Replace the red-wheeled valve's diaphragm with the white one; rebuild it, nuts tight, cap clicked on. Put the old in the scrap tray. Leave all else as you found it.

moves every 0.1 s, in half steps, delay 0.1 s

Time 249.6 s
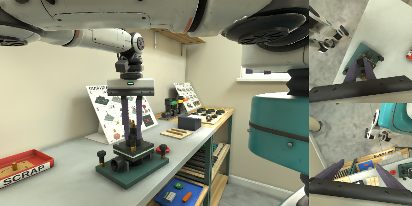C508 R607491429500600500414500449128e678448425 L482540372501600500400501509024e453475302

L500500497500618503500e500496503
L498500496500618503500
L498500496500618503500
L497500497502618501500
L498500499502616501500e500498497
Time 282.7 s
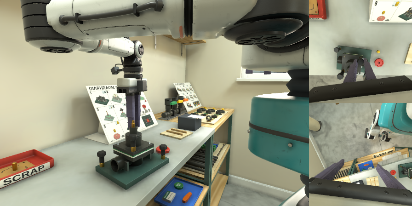C508 R607491429500600500414500449128e678448425 L480540397500600500544500590024e455473326

L500500497499512502500
hold
hold
L501500498500502500510
hold
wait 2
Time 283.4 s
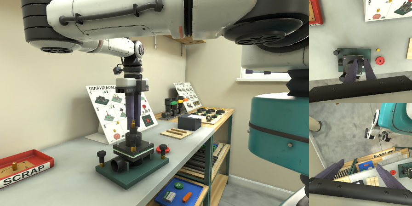C508 R607491429500600500414500449128e678448425 L479540397500600500551500586024e456474326

hold
hold
L500490500498494499500
L500472500498480499500
L500450500500458500500
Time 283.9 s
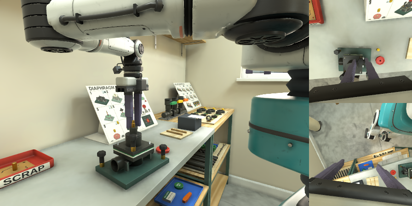C508 R607491429500600500414500449128e678448425 L480538397500600499548500588034e456473326

L500430500500430500500
L495432496500416500500e499466494
L489450491500416500500
L476480478500416500500
L461510469500414500500
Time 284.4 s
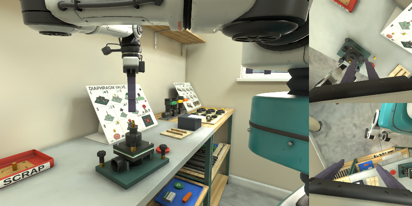C508 R607491429500600500414500449128e678447425 L478524396500600500482500598034e455467325

L449530459498408499500
L442544451498402499500
L437550447500398500500e492512434
L437552447500396500500
L448556456500396500500
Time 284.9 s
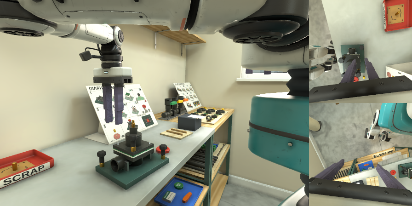C508 R607491429500600500414500449128e678448425 L463533383500600500412500547034e453470311

L461566469500398500500
L478566482500410500500
L491556492500430500500
L498542499500452500500
L500526500500470500500
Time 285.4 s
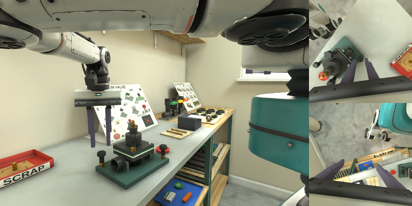C508 R607491429500600500414500449128e678448425 L456549377500600500405500468034e453476302

L502512501500486500500
L502504501500496500500
hold
hold
L498510499e500498503
L498520499e500498500
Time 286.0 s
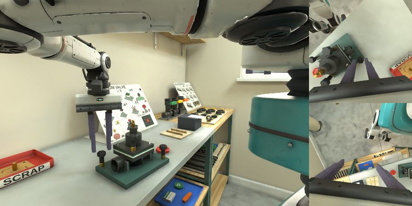C508 R607491429500600500414500449128e678448425 L456552377500600500409500459034e453477302

L500520500
L499512502500500500481
L500506500
hold
hold
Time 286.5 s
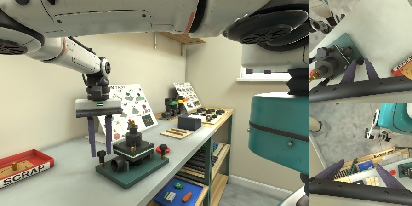C508 R607491429500600500414500449128e678448425 L456556377500600500409500459034e453477303

hold
hold
L500498500500498500500
L500486500500488500500
L500470500500474500500
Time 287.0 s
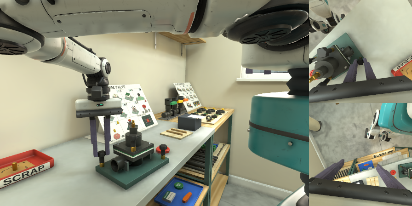C508 R607491429500600500414500449128e678448425 L456556377500600500409500459025e453477303

L500452500500450500500
L500440500500424500500
L500432500500410500500
Re501500498 L502430501498404499500e499476502
L509436505498404499500
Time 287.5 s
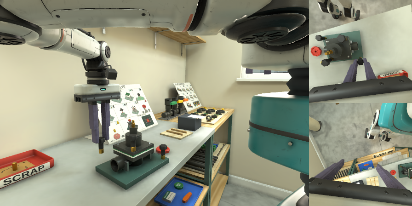C508 R607491429500600500414500449128e678448425 L456543377500600500443500418025e452474302

L518448509500406500500
L535466518500406500500
L548482523501408498500
L546504522500412500500e502492530
L535518518500416500500
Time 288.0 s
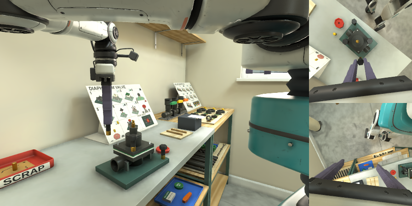C508 R607491429500600500414500449128e678447425 L463531381500600500528500404025e452470306

L518526509501432498500
L507528503501450498500
L501522498501466498500
L500514500500480500500
L499506502500492500500
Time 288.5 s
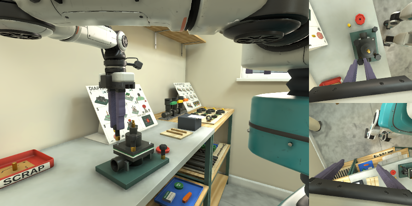C508 R607491429500600500414500449128e678447425 L468536383500600500575500434025e453471309

hold
hold
hold
L501502498
L501504498
L500506500
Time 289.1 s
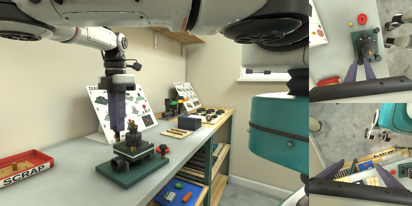C508 R607491429500600500414500449128e678447425 L468538383500600500578500437025e453472309

L500508500
L500508500
L500506500
hold
hold
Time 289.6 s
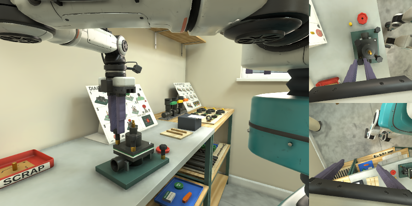C508 R607491429500600500414500449128e678447425 L468539383500600500578500437025e453472310

L500500497500550500500
L498500499500600500500
L498500499500616500500e498498499
L498500499500618500500
L498500499500620500500
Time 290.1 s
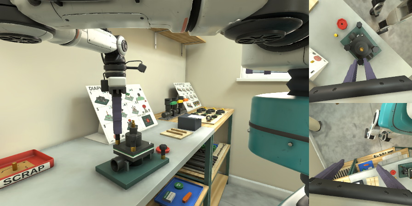C508 R607491429500600500414500449128e678447425 L468539383500600500519500402025e453473309

L498500499502620501500e500500500
L498500499502618501500
L498500499502618501500
L498500499502620501500e499496502
L500502500502620501500
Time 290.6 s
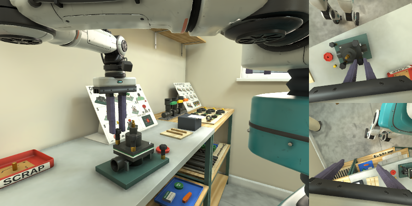C508 R607491429500600500414500449128e678447425 L468539383500600500420500440025e453473309

L500500500502620501500
L500500500500620500500
L500500500500620500500e499496502
L500500500502618501500
L500500500502618501500
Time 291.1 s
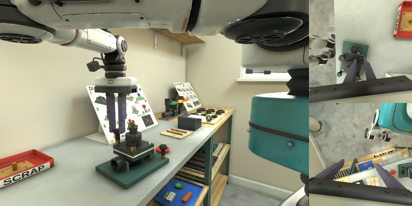C508 R607491429500600500414500449128e678447425 L468539383500600500411500546025e453473310

L500500500502620501500
L500500500502620501500e499496502
L500500500502620501500
L500500500502620501500
L501500498502620501500
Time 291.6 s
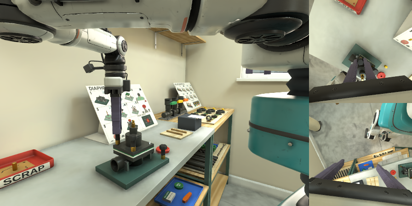C508 R607491429500600500414500449128e678447425 L468540383500600499503501600025e453472310

L501500498500618500500e498498496
L501500498500618500500
L501502498500620500500
L500502497500612500510e498498496
L500502497500570500508
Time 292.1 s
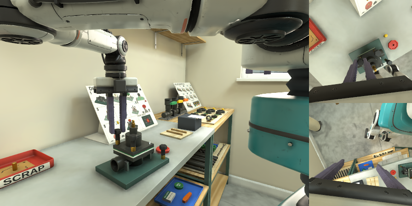C508 R607491429500600500414500449128e678447425 L468540383500600500591500542025e453473310

L500502497500516500500
L500500500501452498500
L499498502501404498500
L499500502500384500500
L500500500500382500500e499496502
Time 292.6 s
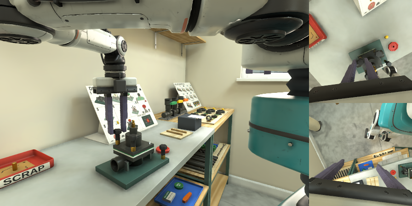C508 R607491429500600500414500449128e678447425 L468540383500600500576500565033e453473309

L500500500500382500500
L500500500500380500500
L500500500500380500500
L500500500500382500500e498496499
L500500500498382499500
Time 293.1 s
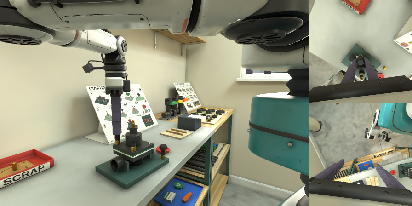C508 R607491429500600500414500449128e678447425 L468540383500600500475500597033e453473309

L500500500498382499500
L502500501500382500500
L500500500500380500500e498496499
L500500500500380500500
L500500500500382500500
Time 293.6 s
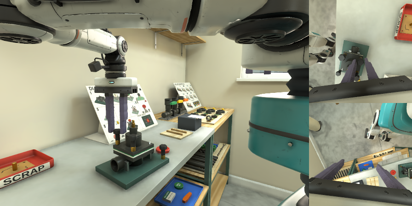C508 R607491429500600500414500449128e678447425 L468540383500600500402500520033e453473310

L500500500501382498500
L500500500501380498500e498496499
L500500500500380500500
L500500500500382500500
L500500500500382500500
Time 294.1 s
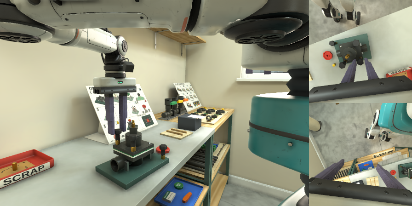C508 R607491429500600500414500449128e678447425 L468540383500600500439500421033e453472309

L500500500501382498500e499496502
L500500500501382498500
L500498500500380500500
L500500500498380499500
L500500500501390498483e498498499
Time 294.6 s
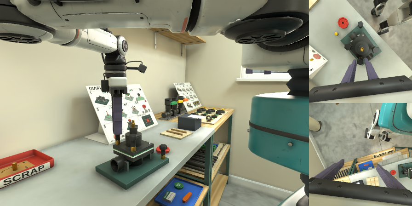C508 R607491429500600500414500449128e678447425 L468539383499600500544500410033e453473309

L500500500500430500500
L500500500500472500500
L500500500
hold
hold
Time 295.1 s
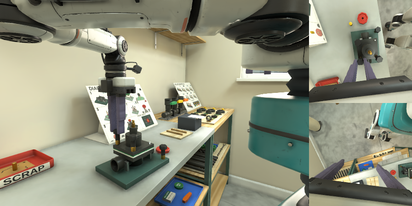C508 R607491429500600500414500449128e678447425 L468540383500600500578500437024e453472310

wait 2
L500500500500550500500
L500500500500600500500
L500500500500618500500e498498496
L500500500500620500500
L500500500500620500500
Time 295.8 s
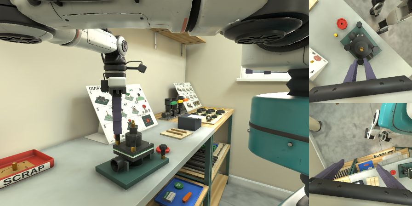C508 R607491429500600500414500449128e678447425 L468540383500600500519500402024e453473309

L500500500500618500500
L500500500500618500500e498496499
L501500498500620500500
L501500498500620500500
L501500498500620500500
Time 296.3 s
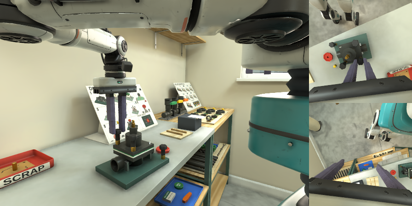C508 R607491429500600500414500449128e678447425 L468540383500600500420500440024e453472309

L500500500500620500500e498496499
L498500499500620500500
L500500497502620501500
L500500497502618501500
L498500499500618500500e499496502
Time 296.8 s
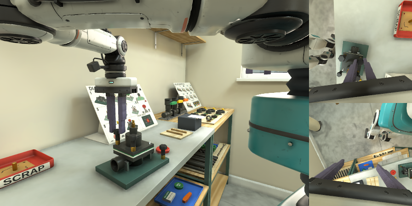C508 R607491429500600500414500449128e678447425 L468540383500600500411500546024e453473309

L498500499500620500500
L498500499502620501500
L498500499502620501500
L498500499502620501500e498496499
L498500499502618501500
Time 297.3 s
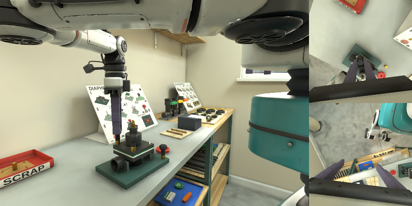C508 R607491429500600500414500449128e678447425 L468540383501600500503500600024e453473310

L498500499502618501500
L498500499502620501500
L498500499502620501500e498496499
L498500499502612501510
L498500499500568500508
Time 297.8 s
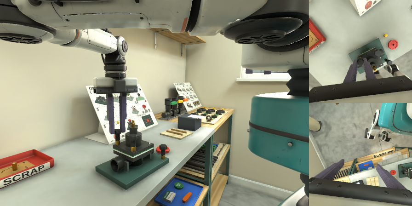C508 R607491429500600500414500449128e678447425 L468540383500600500591500542024e453473310

L498500499500514500500
L500500500500452500500
L500500500500406500500
L500500500500386500500e499496502
L500500500500382500500
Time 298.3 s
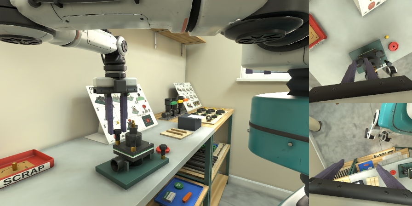C508 R607491429500600500414500449128e678447425 L468540383500600500576500565032e453473310

L500500500500380500500
L500500500500380500500
L500500500500382500500e499496502
L500500500500382500500
L500500500500380500500
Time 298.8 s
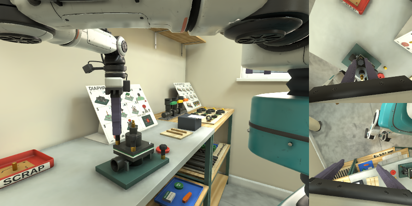C508 R607491429500600500414500449128e678447425 L468540383500600500475500597032e453473309

L500500500500380500500
L500500500500382500500e499496502
L500500500500382500500
L502498501500382500500
L500500500501382498500
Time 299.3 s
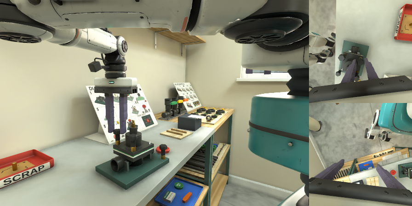C508 R607491429500600500414500449128e678447425 L468540383500600500402500520032e453472309

L500500500501380498500e498498496
L500500500498380499500
L500500500498382499500
L500500500500382500500
L500500500500382500500e498496499
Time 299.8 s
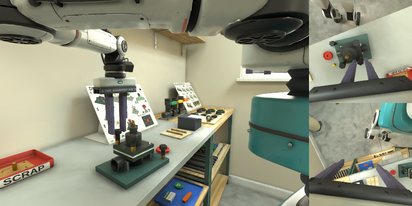C508 R607491429500600500414500449128e678447425 L468540383500600500439500421032e453473309

L500500500500382500500
L500500500500380500500
L500500500501380498500
L500500500501382498500e498496499
L500500500500390500483
